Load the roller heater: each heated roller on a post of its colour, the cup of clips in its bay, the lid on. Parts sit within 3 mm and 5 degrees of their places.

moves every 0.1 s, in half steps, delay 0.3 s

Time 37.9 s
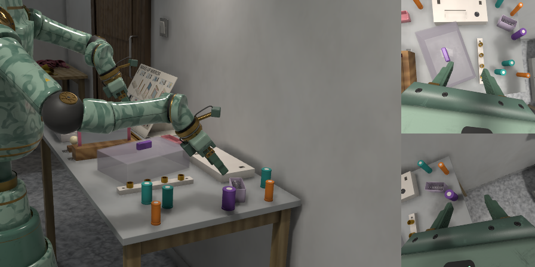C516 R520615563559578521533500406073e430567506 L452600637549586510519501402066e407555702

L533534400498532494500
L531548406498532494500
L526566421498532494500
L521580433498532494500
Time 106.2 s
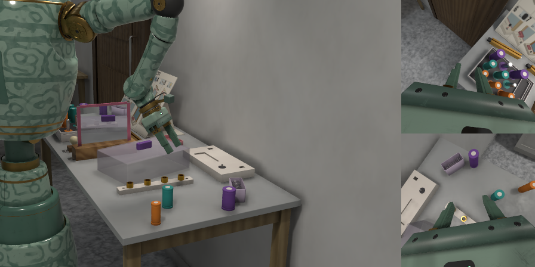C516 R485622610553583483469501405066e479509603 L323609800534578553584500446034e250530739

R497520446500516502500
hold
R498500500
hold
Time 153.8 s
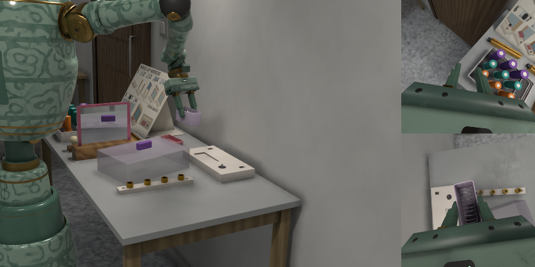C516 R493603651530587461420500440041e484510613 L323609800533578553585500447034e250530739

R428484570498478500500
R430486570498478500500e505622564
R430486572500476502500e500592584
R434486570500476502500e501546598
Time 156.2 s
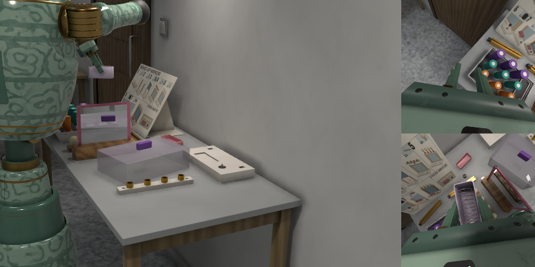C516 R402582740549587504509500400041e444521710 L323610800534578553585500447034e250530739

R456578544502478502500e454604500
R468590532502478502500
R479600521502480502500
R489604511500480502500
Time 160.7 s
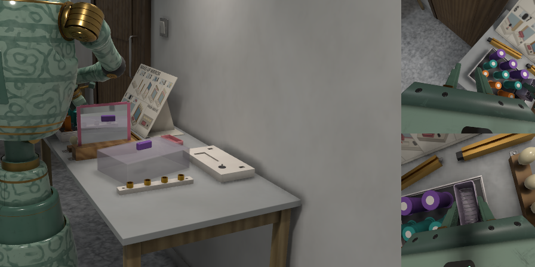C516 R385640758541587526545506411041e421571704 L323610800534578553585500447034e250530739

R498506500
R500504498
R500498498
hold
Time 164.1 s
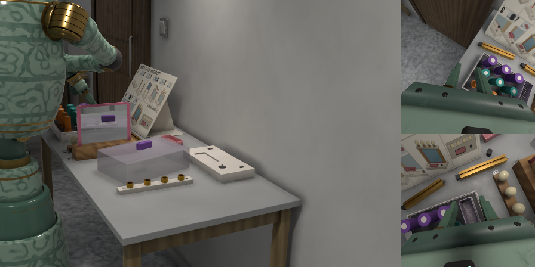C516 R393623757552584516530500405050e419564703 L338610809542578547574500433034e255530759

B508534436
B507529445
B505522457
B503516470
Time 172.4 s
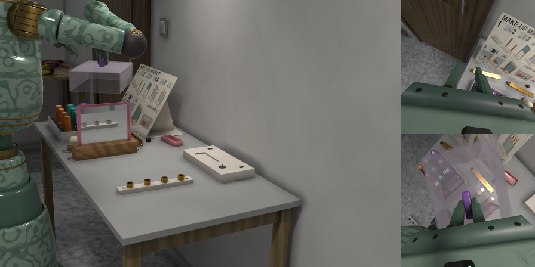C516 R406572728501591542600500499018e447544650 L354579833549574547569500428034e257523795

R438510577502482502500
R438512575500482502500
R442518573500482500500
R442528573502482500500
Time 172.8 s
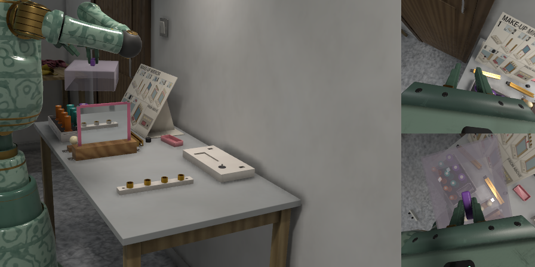C516 R392574745495591542599500513018e440547669 L354579833549574547569500428034e257523795

R444538569502484502500
R447550565502484502500
R457562554502484500500
R464574544502486500500
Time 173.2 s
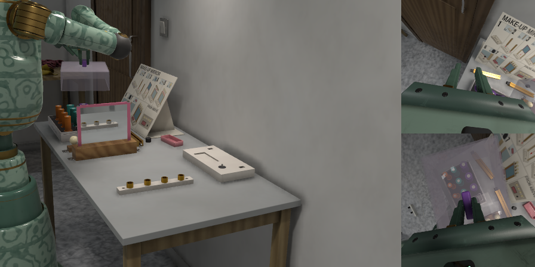C516 R379578761489591540596500526018e429551685 L354579833549574547569500428034e257523795

R476582531500486502500
R485582519500488502500
R492568508502490500500
R498550502502494500500
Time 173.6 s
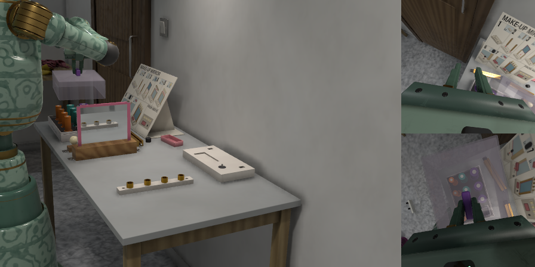C516 R369592774484591539593500538018e416559693 L354579833549574547569500428034e257523795

R502524498
hold
R502500498
hold
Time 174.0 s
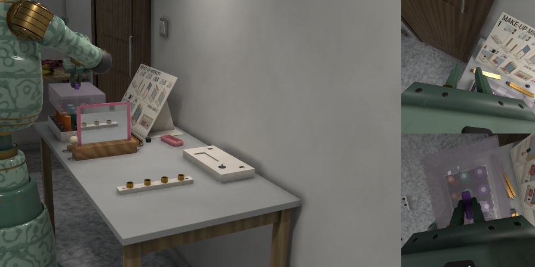C516 R366606777481590538589500545018e411566692 L354579833549574547569500428034e257523795

hold
R496504498
R494514496500498498500e488512499
R494530496
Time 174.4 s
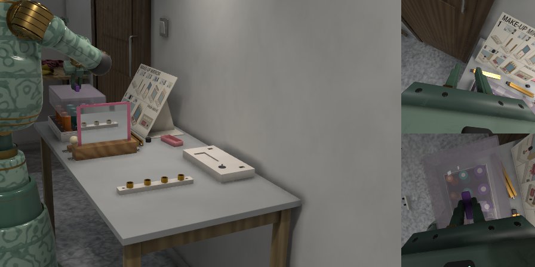C516 R366608777481590538589500545018e411567692 L354579833549573547569500428034e257523795

R498542498
R500546498
R502540498
R500524498
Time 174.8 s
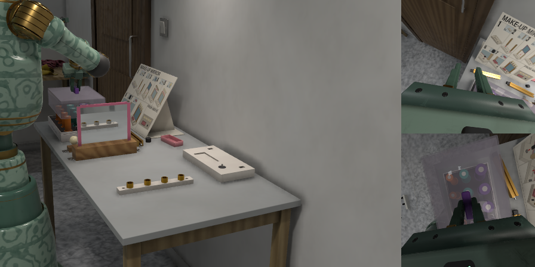C516 R365611777481591538589499546018e409569691 L354579833549573547569500428034e257522795

R500512498
R500504498
hold
hold
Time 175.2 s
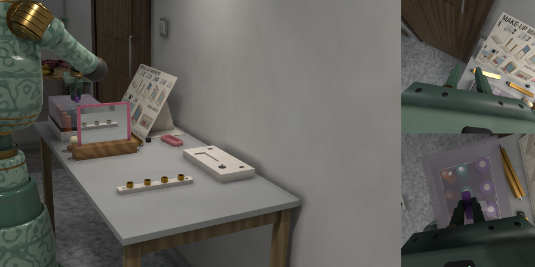C516 R365620777481591538589499546018e407572690 L354579833549574547569500428034e257522795

hold
R500498500
R500504500
R498508498
R500508498500502498500
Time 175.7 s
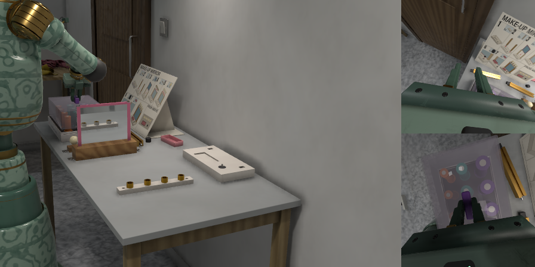C516 R366621777481591538589499546018e407573690 L354579833549573547569500428034e257522795

R500508498
R500508498500500500500
R500508498
R500508500
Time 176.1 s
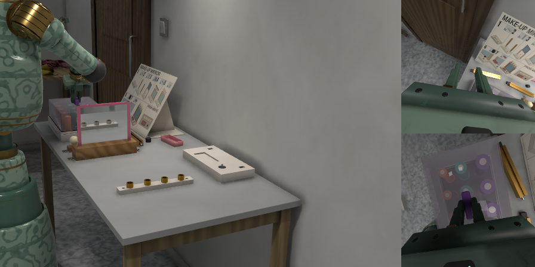C516 R365623777482591538589499545018e406573689 L354579833549574547569500428034e257522795

R498508500
R498508498
R500506498
R500498498
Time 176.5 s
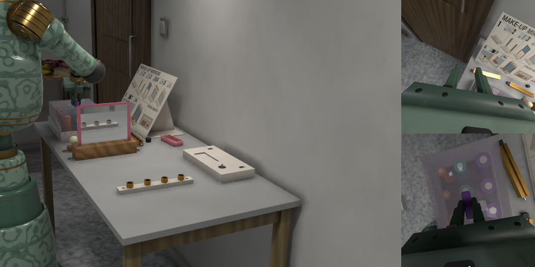C516 R365625777482591538589499545018e405574689 L354579833549574547569500428034e257522795

hold
hold
hold
hold
hold
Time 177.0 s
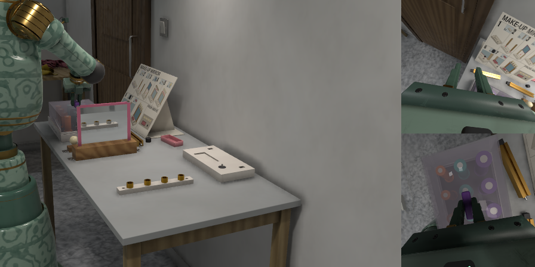C516 R365626777482591538589499545018e405574689 L354579833549574547569500428034e257522795

R500498500500500500520
hold
R500500498
R500500498
hold
R500482500
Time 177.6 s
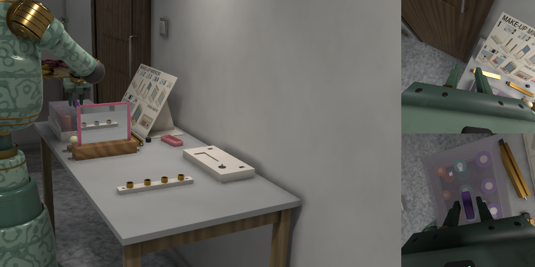C516 R365626777482591538589499545038e405574689 L354579833549573547569500428034e257522795

R500458500
R510434499504504502500
R526416501508512504500
R548416501512520505500
R568428502514526507500
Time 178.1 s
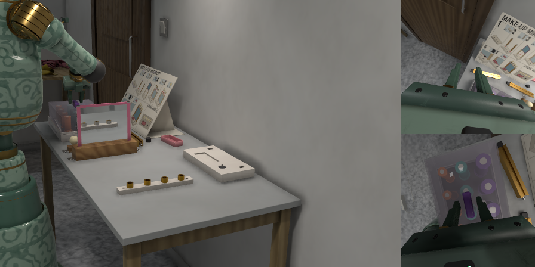C516 R365622777482591538589499545038e406573690 L354579833549573547569500428034e257522795

R578438502516528507500
R578446500518526505500
R564458501514520503500
R548470499510514501500
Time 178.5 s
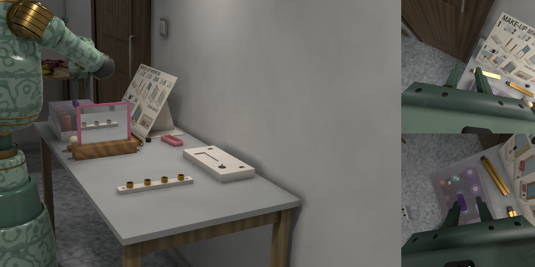C516 R375605777484586548595499533038e416569686 L354579833549573547569500428034e257522795

R526484501
R510494499502502500500
hold
hold
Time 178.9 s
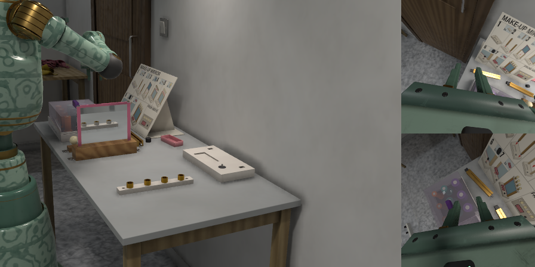C516 R389596777490580559598500518038e423568680 L354579833549573547569500428034e257522795

hold
hold
hold
hold
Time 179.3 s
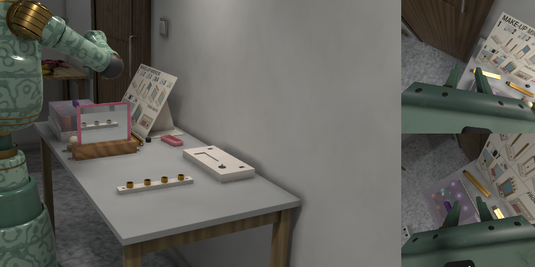C516 R390595777490580559599500517038e424567679 L354579833549573547569500428034e257522795

hold
hold
hold
hold
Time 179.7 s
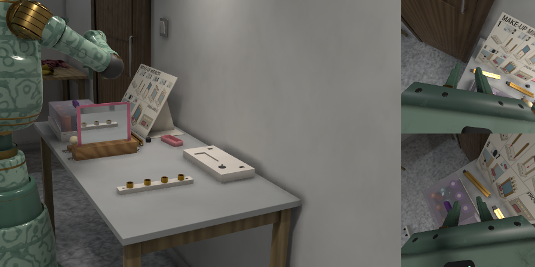C516 R390595777490580559599500517038e424567679 L354579833549573547569500428034e257522795

hold
hold
hold
hold
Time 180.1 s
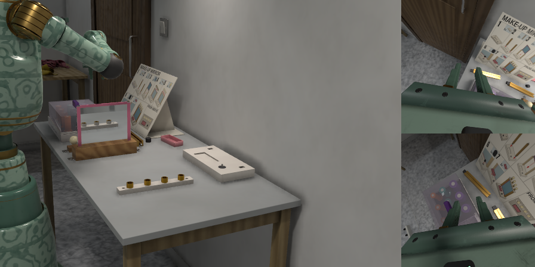C516 R390595777490580559599500517038e424567679 L354579833549573547569500428034e257522795

done
